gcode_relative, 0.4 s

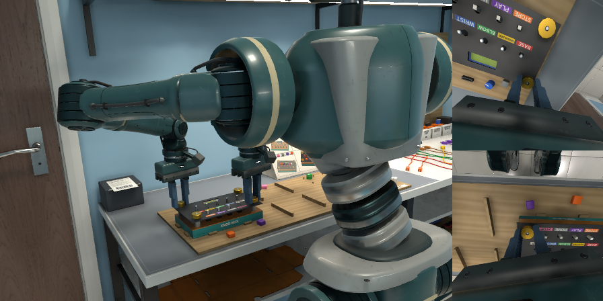R 343 25 72, 0 0 -100, -27 96 0, 23. L 434 204 73, 0 0 -100, -15 99 0, 23. Base. Camera -488 539 448, 86 -45 -24, -48 -88 -6

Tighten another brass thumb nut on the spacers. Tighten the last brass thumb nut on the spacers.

T1 G91 G1 X0.8 Y0.5 Z-0.4 A0.4 B-0.1 C-38.9 S33.2
T2 G91 G1 X-0.1 Y0.7 Z-0.3 A0.3 B0.3 C-38.8 S38.2
